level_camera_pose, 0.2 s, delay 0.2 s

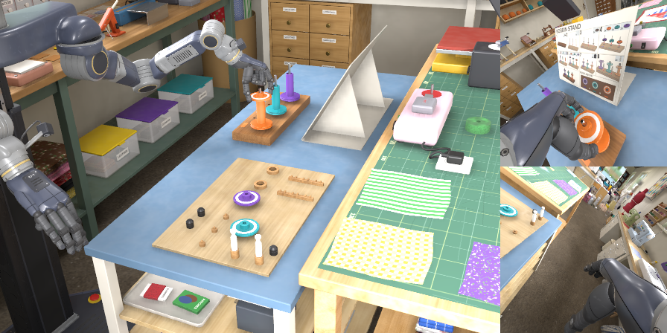R -402 636 919, 0 100 0, 85 0 -53, 96, tips 15 -12 123, 21 106 124, 4 106 125, -13 107 122, -28 104 102. L -2 665 1668, 15 97 -21, -82 0 -57, 44, tips 14 -6 124, 15 -85 125, 6 -45 62, -10 -43 56, -22 -42 51. Base. Camera 808, -2 48 88, 100 5 0
R400659480500600500585500447096t500500500i500500500m500500500r500500500l500500500 L500666667515597479418500443044t500500500i500500500m500500500r500500500l500500500 B500500500

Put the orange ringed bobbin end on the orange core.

R399659480500600500585500447096 L499667667515597479418500443029t502482499i502519498l501500500
